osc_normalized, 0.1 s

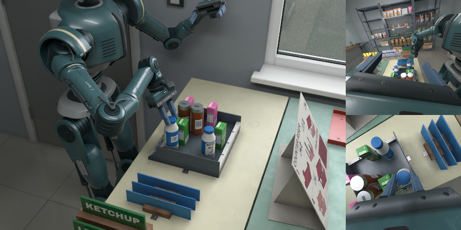R 388 -110 190, 44 -12 -89, -26 -97 0, 34. L 389 249 434, 6 -100 -7, -93 -3 -36, 110. Base. Camera 881 -1291 1152, -31 74 -59, 93 37 -1

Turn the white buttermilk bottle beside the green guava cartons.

[0.001, 0.002, -0.013, -0.001, -0.001, -0.108, 0.43, 0.000, 0.000, 0.000, 0.000, 0.000, 0.000, -1.00, 0.000, 0.000, 0.000]
